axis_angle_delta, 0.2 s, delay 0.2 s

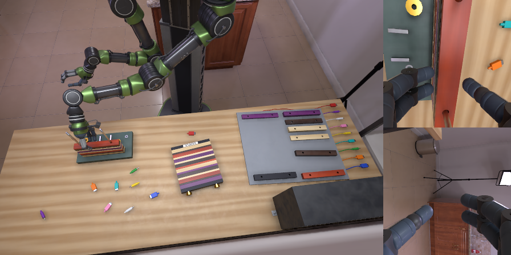R 359 -553 967, 62 -74 -26, 17 -20 97, 34, tips 0 -26 146, 12 25 146, -12 25 146. L 661 -197 1002, 18 9 -98, 89 41 20, 35, tips 0 28 145, 12 -24 146, -12 -24 146. Base. Camera 899 387 1923, -45 -15 -88, -32 95 0

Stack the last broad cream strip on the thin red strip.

right position: 0.0 0.0 0.0; gripper: 3.4; thumb: 0.0 0.0 -0.1; index: 0.0 -0.1 0.0; middle: 0.0 -0.1 0.0
left position: 0.0 0.0 3.7; rotation: -0.34 0.94 -0.03 3.0; gripper: 3.4; thumb: 0.0 -0.1 0.1; index: 0.0 0.0 0.0; middle: 0.0 -0.1 0.1
base: 0.0 0.0 0.0
